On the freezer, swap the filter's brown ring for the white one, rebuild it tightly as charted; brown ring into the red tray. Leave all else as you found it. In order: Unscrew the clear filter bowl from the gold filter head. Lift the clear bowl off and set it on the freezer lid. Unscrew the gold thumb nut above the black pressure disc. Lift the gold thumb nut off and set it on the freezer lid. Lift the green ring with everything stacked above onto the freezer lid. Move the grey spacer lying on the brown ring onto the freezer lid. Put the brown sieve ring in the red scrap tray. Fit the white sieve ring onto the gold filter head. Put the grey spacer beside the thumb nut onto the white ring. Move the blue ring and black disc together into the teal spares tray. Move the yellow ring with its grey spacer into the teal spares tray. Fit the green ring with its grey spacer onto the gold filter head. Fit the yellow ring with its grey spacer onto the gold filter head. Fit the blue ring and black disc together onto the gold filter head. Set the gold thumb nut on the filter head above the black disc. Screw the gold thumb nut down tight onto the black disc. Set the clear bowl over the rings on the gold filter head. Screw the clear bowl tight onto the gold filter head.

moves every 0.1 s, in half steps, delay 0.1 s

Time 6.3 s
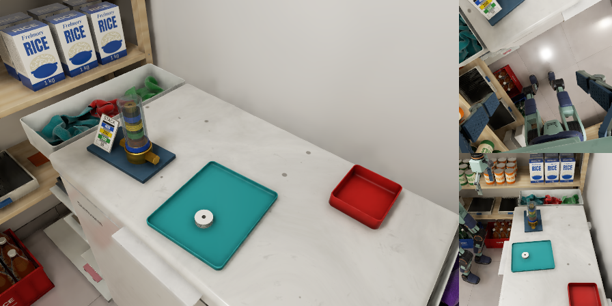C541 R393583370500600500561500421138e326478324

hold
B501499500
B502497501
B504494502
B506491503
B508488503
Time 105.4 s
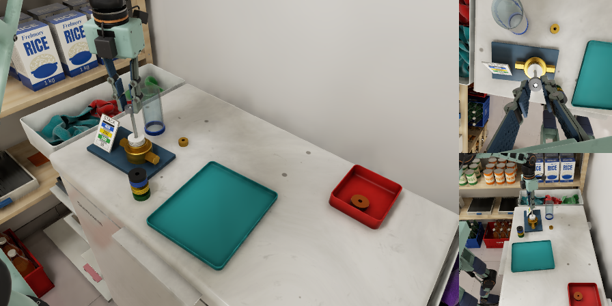C541 R444607412501600499598499479023e455497335

hold
R501502498
hold
R502504499
hold
R502504501
R501504502
hold
R499506502
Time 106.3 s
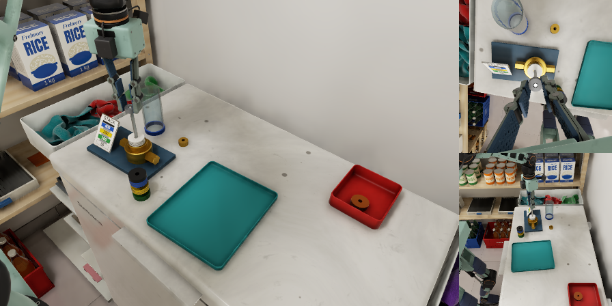C541 R444607412501600499598499479023e455497335

hold
R496500499
R499500498
hold
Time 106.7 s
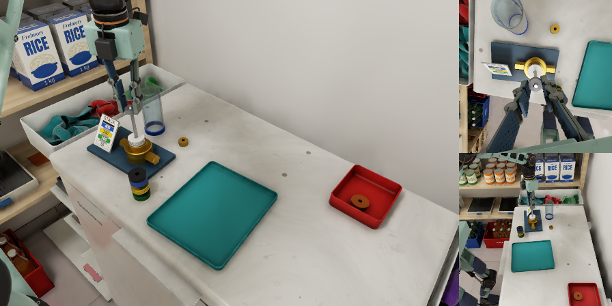C541 R444607412501600499598499479023e455497335

hold
R500500500
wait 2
R500514500
R500532500
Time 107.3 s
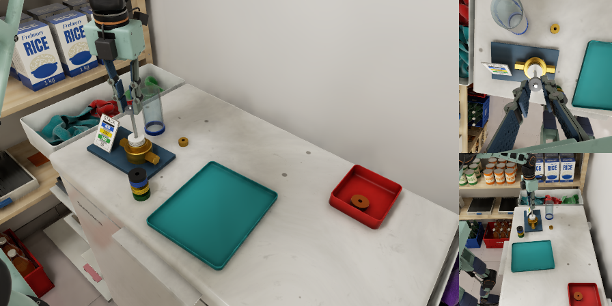C541 R444608412501600499598499479023e455497335

R500550500
R500562500
R500564500
R500556500
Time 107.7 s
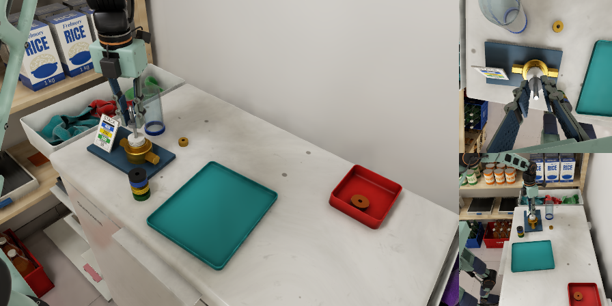C541 R444619412501600499598499479023e456500339

R500540500
R500524500
hold
R500502500
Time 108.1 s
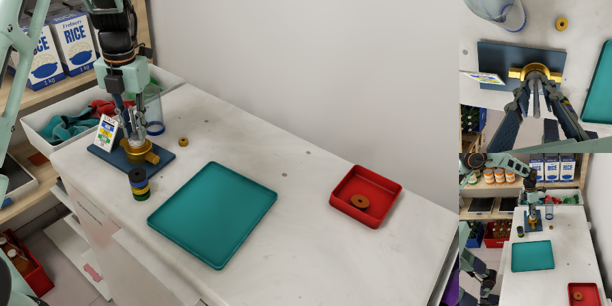C541 R444626412501600499598499479023e456504343

hold
hold
R500502500500500500514
hold
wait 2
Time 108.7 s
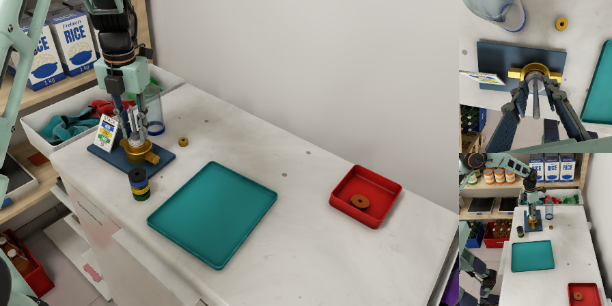C541 R444627412501600499598499479036e456504343

hold
hold
R500498500
R500494500
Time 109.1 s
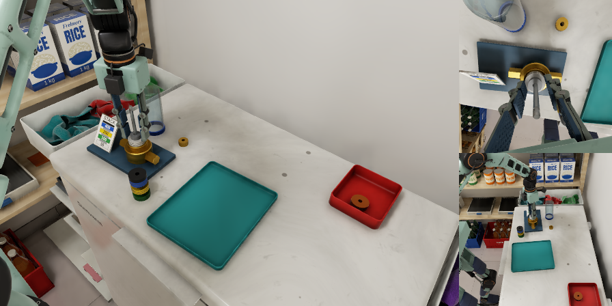C541 R444627412501600499598499479037e456504343

R500486500
R500476500
R499464481500500500517
R498456449
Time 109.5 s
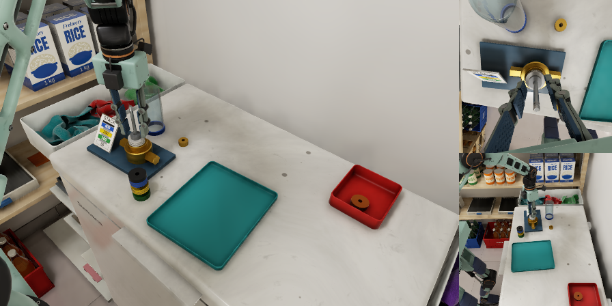C541 R444623412501600499598499479037e456503341

R504462420
R515484402
R526510401
R536530410
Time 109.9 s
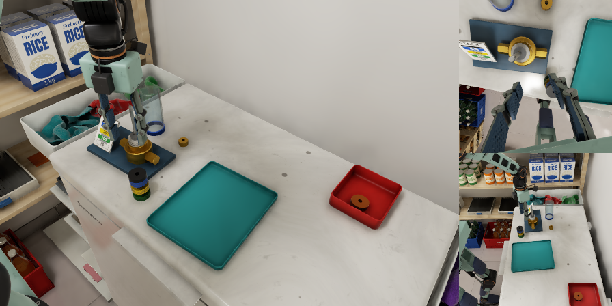C541 R446617394501600500598499479054e455492328

R533540434
R517540467
R505530491
hold
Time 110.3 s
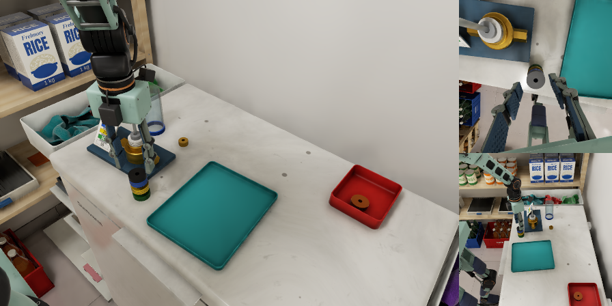C541 R451625382501600500598499479054e456489323

hold
hold
R500500500
R500502500
R500510500
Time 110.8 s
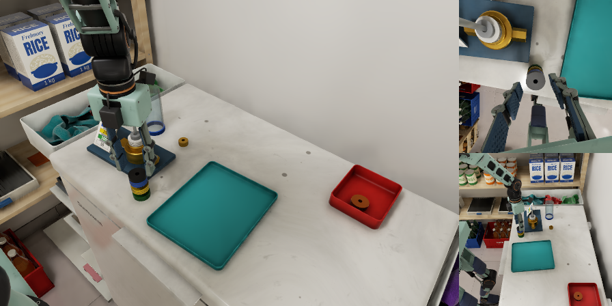C541 R451626382501600499598499479054e457490324

R500522500
R498542499
R498560499
R500566500
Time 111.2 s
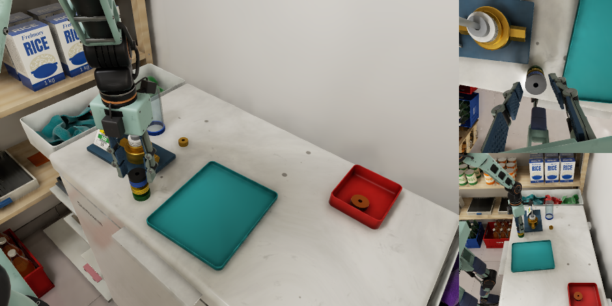C541 R451632382501600499598499479054e457492328

R500564500
R502548501
R499530502
R500512500
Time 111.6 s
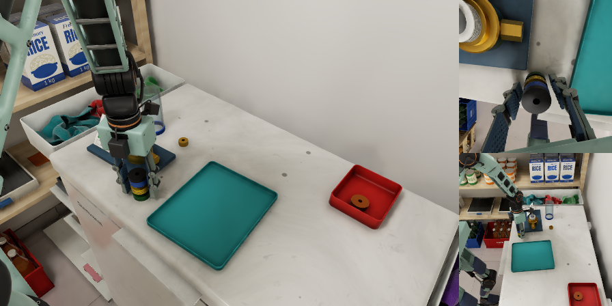C541 R451644382501600499598499479054e458499337

R500504500
hold
R500500500500500500472
hold
hold
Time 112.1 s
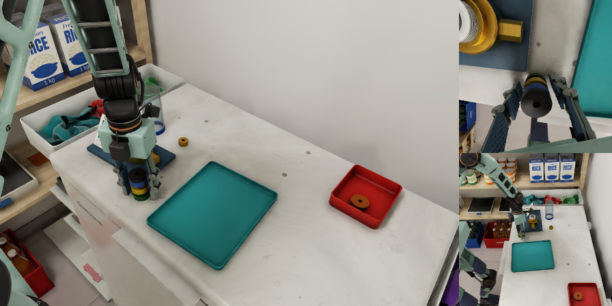C541 R451645382501600499598499479053e458500338

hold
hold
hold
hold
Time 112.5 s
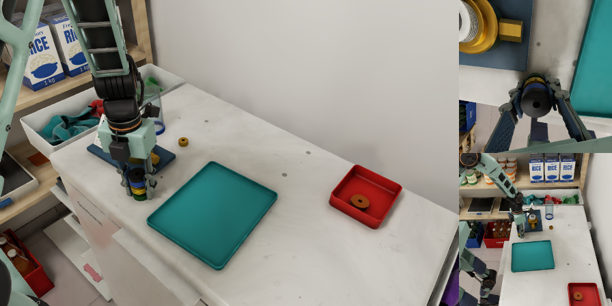C541 R451645382501600499598499479036e458500338

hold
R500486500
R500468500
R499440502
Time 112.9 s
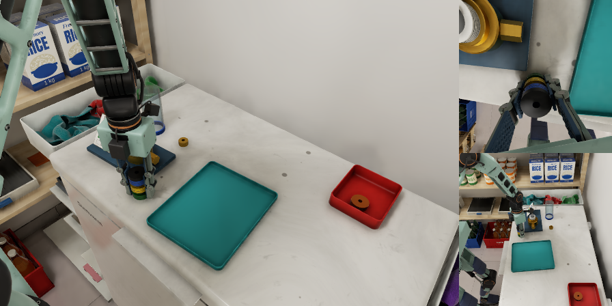C541 R451643382501600499598499479036e458499337

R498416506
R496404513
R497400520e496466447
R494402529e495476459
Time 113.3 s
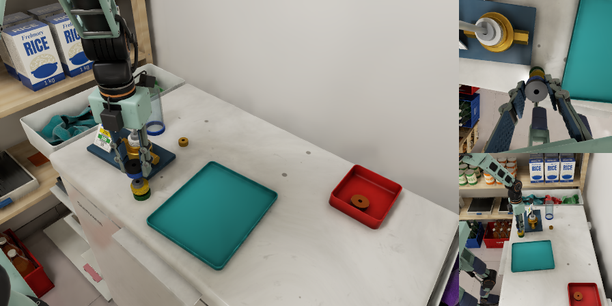C541 R450625384501600500598499479037e456491327

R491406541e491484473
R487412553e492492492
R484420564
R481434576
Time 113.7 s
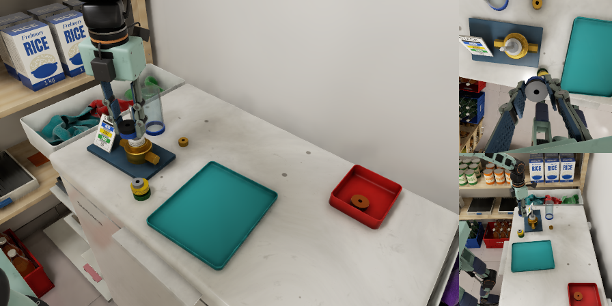C541 R448605394501600499598499479036e455487320

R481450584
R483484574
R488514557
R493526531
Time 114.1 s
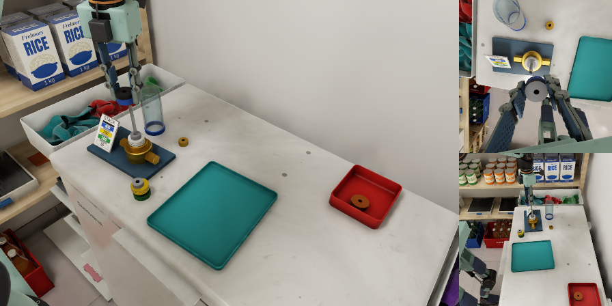C541 R445598410501600498598499479036e455492329

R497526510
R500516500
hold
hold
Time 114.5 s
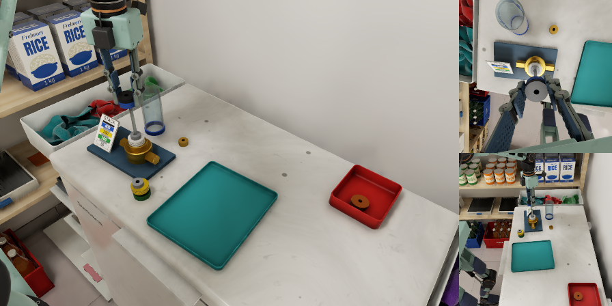C541 R444602412501600499598499479036e455495333

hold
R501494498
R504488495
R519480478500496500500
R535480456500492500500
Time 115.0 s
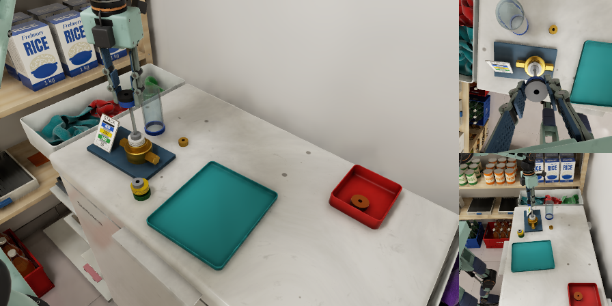C541 R444601412501600499598499479036e455495333

R553500436500492500500
R563526424500490500500
R566544421498490499500
R566552421498490499500
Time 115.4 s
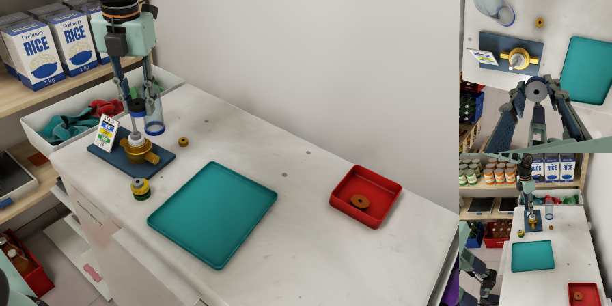C541 R455601399501600500599499485036e457489322

R563556424498490499500
R561558424498490499500
R560560427500490500500
R560564427500490500500
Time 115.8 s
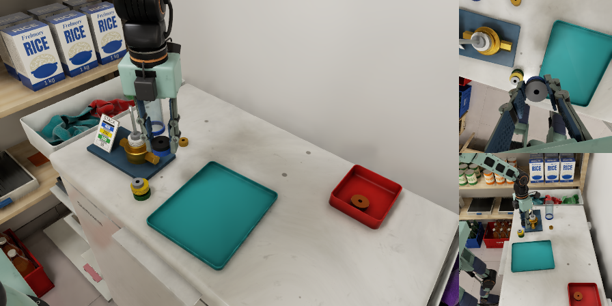C541 R468613382501600499600499493036e461486315

R559566429498490499500
R557568431498490499500
R554572434500490500500
R550574441501490498500
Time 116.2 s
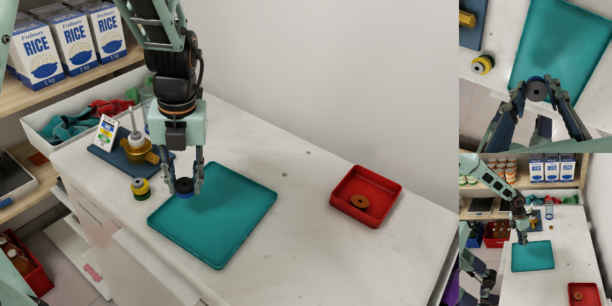C541 R481628367500600499600500501036e469488314

R534568462501492498500
R515558483
R504538495498498499500
R501522498
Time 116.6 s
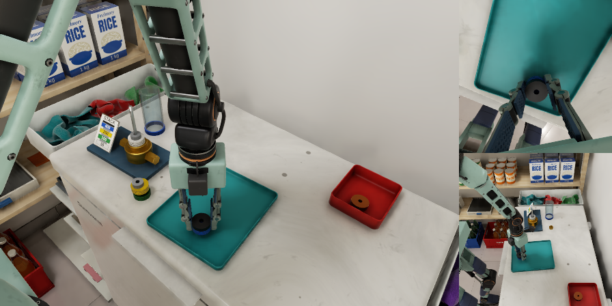C541 R488642358500600500600500506036e477494318

R500508500
R500504500
hold
hold
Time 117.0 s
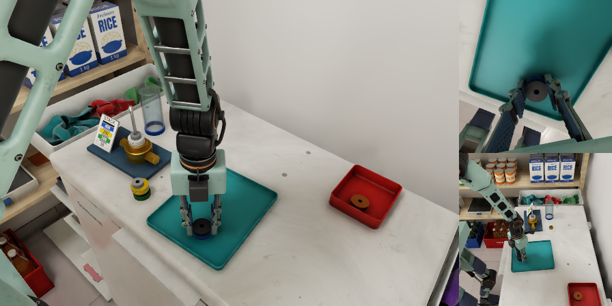C541 R488645358500600499600500507036e478496320

R500500500
hold
hold
hold
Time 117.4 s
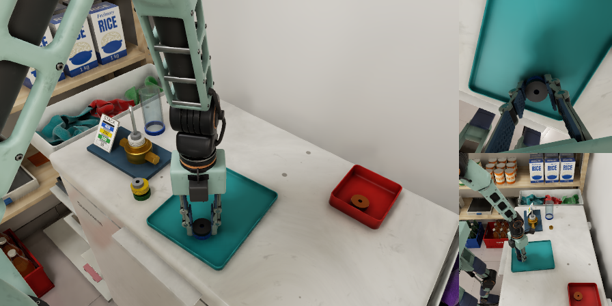C541 R488645358501600499600500507036e478496320

R500500500500500500515
hold
hold
hold
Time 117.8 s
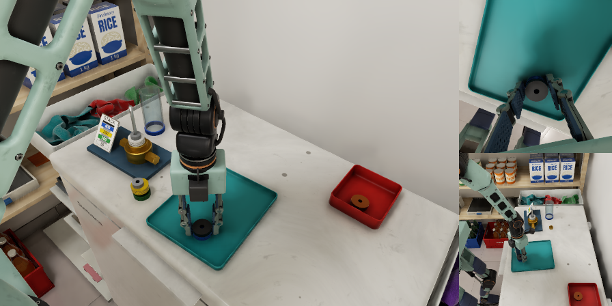C541 R488645358501600499600500507048e478496320

hold
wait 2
R500494500
R500484500
R500470500
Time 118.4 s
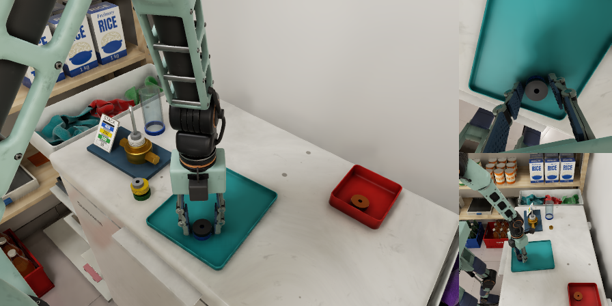C541 R488644358501600499600499507051e478495320

R488456507500504500503
R460444524500510500500
R434440542500514500500
R418450554500518500500
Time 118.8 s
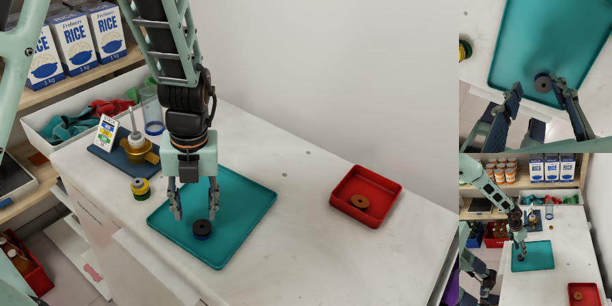C541 R483634361501600499600499502054e472490315

R410466560500518500500
R408476561500518500500
R406486561499518502500
R409500558501516502500
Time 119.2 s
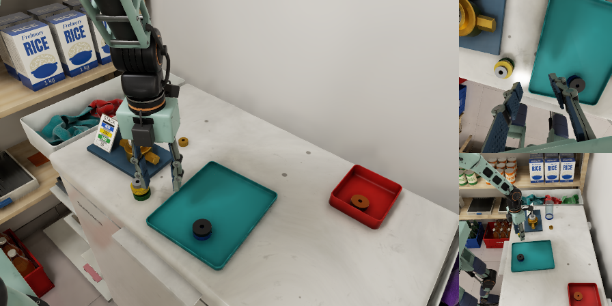C541 R464626374501600499599498488054e461488318

R424514549502514501500
R456526529502510501500
R484528512
R499516502
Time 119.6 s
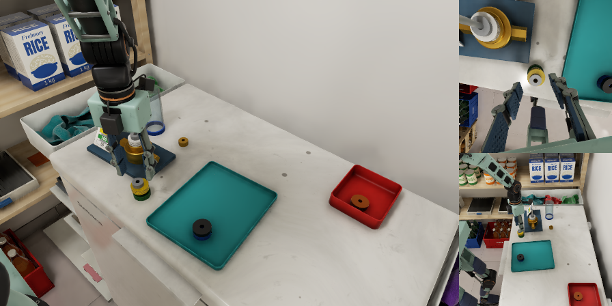C541 R450630382501600499598499479054e455491327

R500504500
hold
hold
R502516499
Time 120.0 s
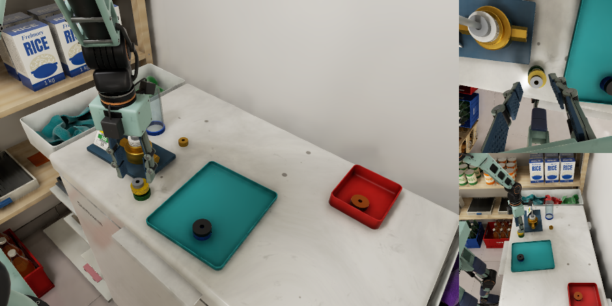C541 R450631382501600500598499479054e455492328

R503532497
R502540499
R502536501
R500522500
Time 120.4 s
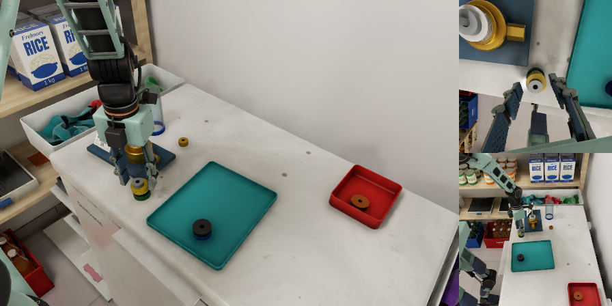C541 R451638382501600499598499479054e456495332

R500508500
hold
R501500498500500500472
hold
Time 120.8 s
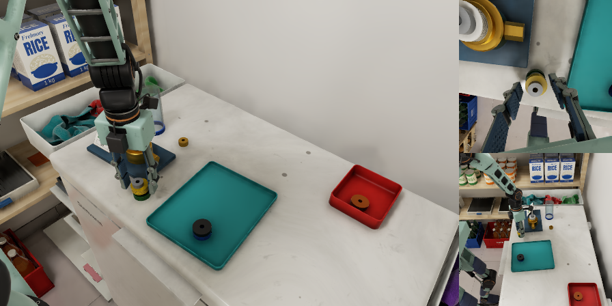C541 R451640382501600500598499479054e456496334

hold
hold
hold
hold
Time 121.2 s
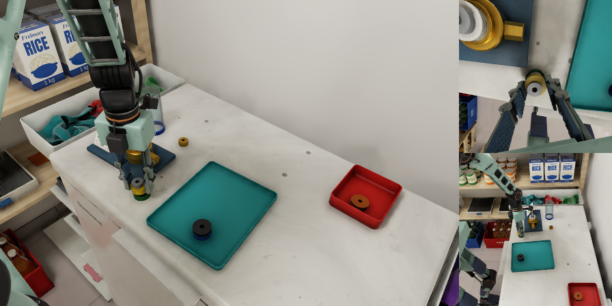C541 R451640382501600500598499479036e456496334

hold
hold
R500486500
R504472499
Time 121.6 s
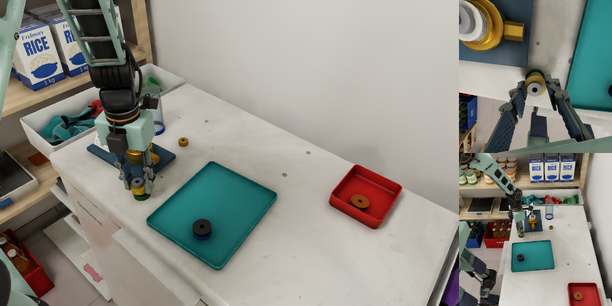C541 R451640382501600500598499479036e456496334

R530462496
R560462494
R586476491
R599494488
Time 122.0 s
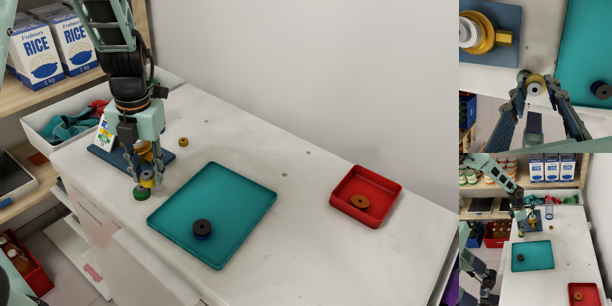C541 R460632381501600500598499480036e459492328

R601508489
R599518488
R593532489
R579544491
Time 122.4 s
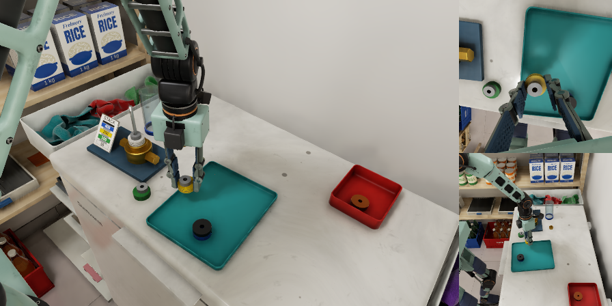C541 R481634378500600500598500480036e469494325

R549546497
R517540499
R502530499
R498518499
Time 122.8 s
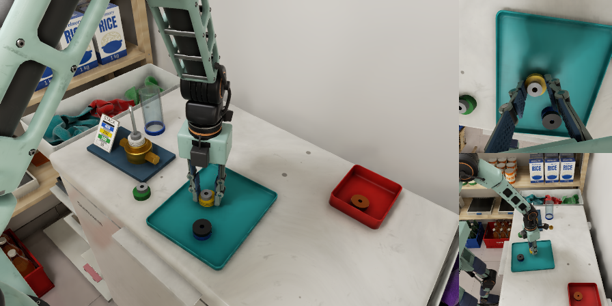C541 R490644377500600500598500479036e477501328

R498508501
R499504502
hold
hold
R500500500
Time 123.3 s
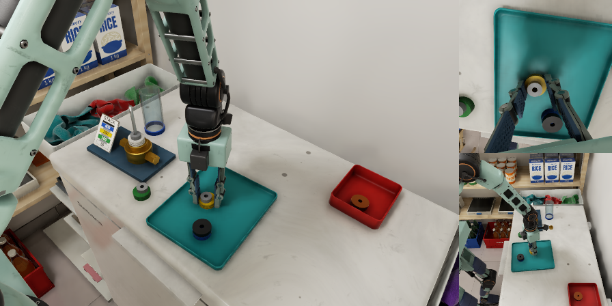C541 R490645377500600500598499480036e477502330

hold
hold
hold
R500500500500500500515
hold
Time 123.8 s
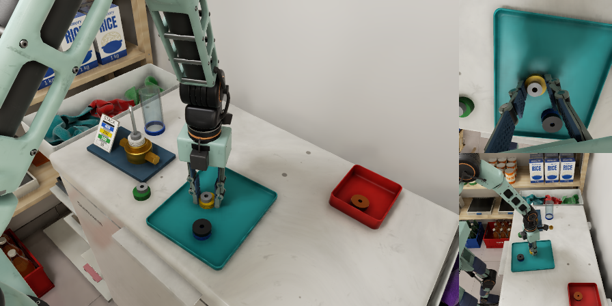C541 R490645377501600500598499480036e477502330

hold
hold
hold
R500498500
R500492500
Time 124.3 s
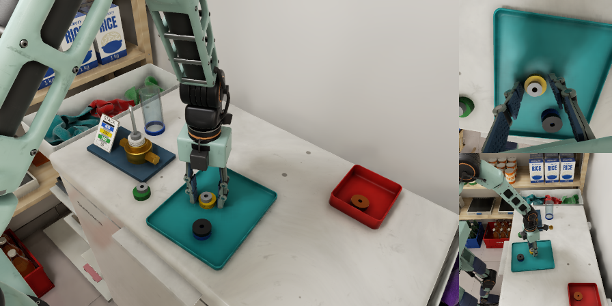C541 R490645377501600500598499480051e477502330

R498476499
R498462501500500500491
R476450504
R448446508
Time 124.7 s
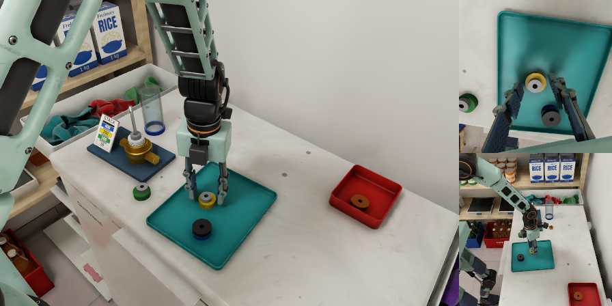C541 R489640377501600500598499479051e476499327

R420456511
R405472513
R403488512
R401496514
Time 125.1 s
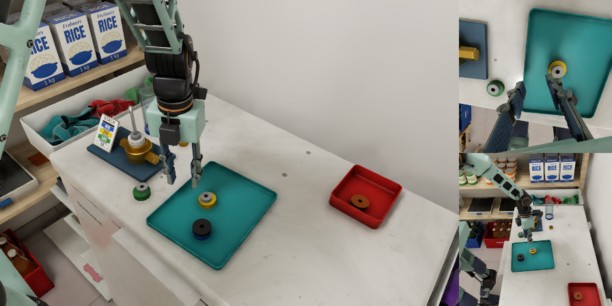C541 R474631380501600500598499480042e466492324

R407508513
R414522511
R442532507
R474534505
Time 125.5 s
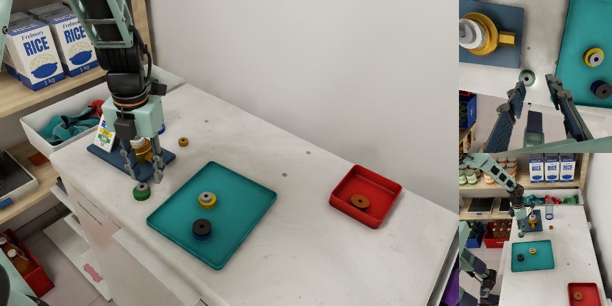C541 R454632382501600500598499479042e456492329

R495522503
hold
hold
R504508501
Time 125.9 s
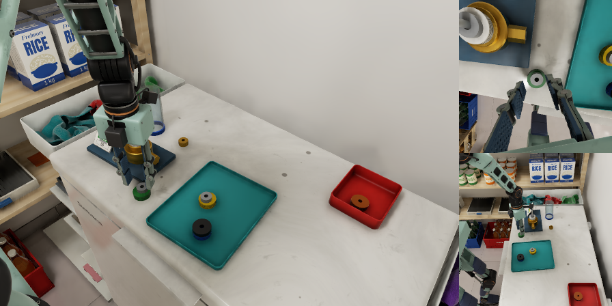C541 R451637383501600499598499480042e455495333

R507518504
R505522504
R501522502
hold
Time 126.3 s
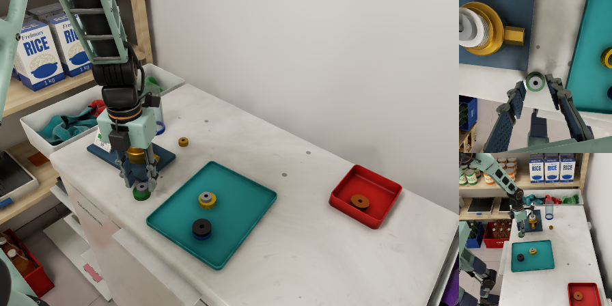C541 R452640383501600499598499479042e456497335

R500504500
hold
R500500500500500500471
R500500500
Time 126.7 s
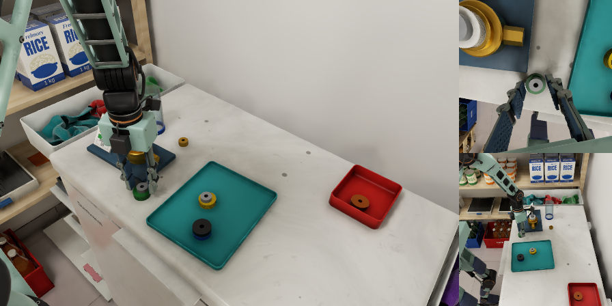C541 R452642384501600500598499480042e456498336

hold
hold
hold
hold
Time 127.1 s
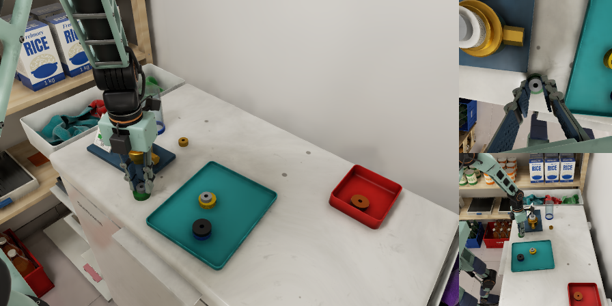C541 R452642384501600500598499480024e456498336

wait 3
R499498498
hold
R497498495
R497502497
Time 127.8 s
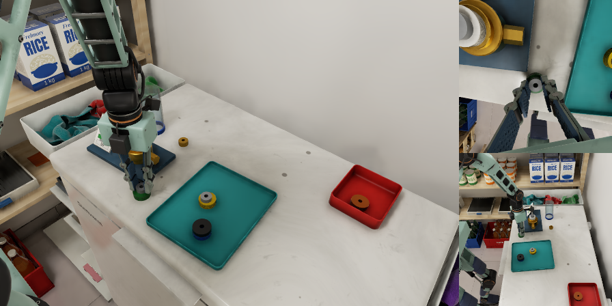C541 R452642383501600500598499480023e456497336

hold
R500502500
hold
hold
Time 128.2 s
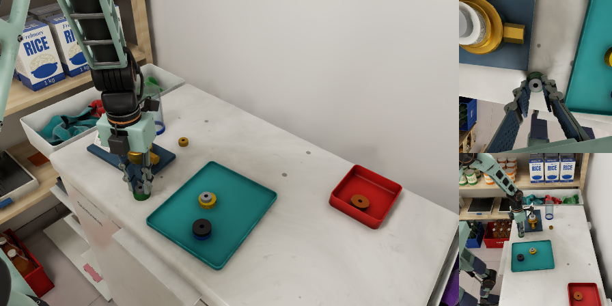C541 R451642383501600500598499480023e456497336

hold
R502500501500500500528
hold
hold
hold
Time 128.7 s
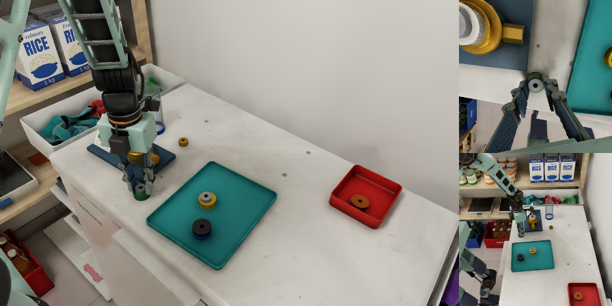C541 R451642383501600500598499480035e456497336

hold
hold
R501502498
R501508498
R498512499
